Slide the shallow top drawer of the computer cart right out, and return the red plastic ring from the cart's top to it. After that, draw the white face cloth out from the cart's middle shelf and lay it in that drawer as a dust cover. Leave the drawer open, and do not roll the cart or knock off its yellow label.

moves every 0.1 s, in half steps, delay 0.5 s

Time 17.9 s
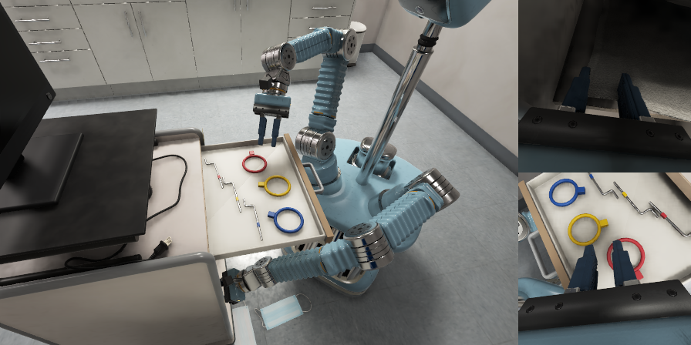C547 R510619384488571430401500517024e572589482 L463733322415550482480500598040e575654330

L504506502501502498490
L504506502499500497496
hold
hold
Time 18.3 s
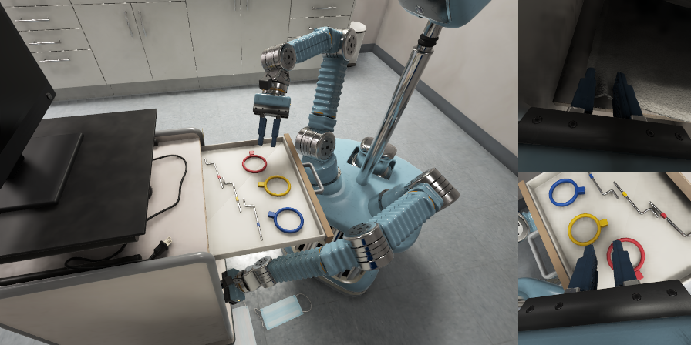C547 R510619384488571430401500517024e572589482 L463733322415550482479500598027e575654330

hold
L504506502501500498493
L504506502501500498493
hold
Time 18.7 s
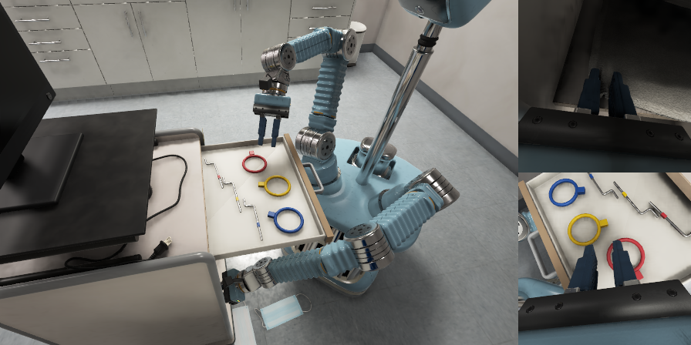C547 R510619384488571430401500517024e572589482 L463733322415550482480500598016e575654330

hold
hold
hold
hold
